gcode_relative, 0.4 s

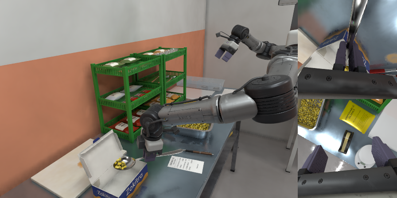R 472 11 340, 31 49 -82, 86 -51 2, 94. L 238 752 105, 21 3 -98, -93 33 -19, 10. Camera -265 1092 566, 76 -54 -36, -59 -81 -5

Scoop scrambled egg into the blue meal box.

T2 G91 G1 X0.9 Y7.1 Z5.6 A-15.5 B-2.0 C2.1 S0.0
